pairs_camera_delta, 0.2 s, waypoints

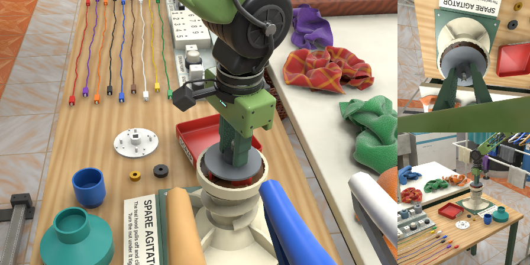R 54 39 701, -1 77 64, -50 -56 67, 27. Camera 665, 1 -77 -64

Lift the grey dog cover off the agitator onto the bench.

position x=+0 y=-18 z=-15 rotation rx=+0.0 ry=+0.0 rz=-0.1 grip=-3
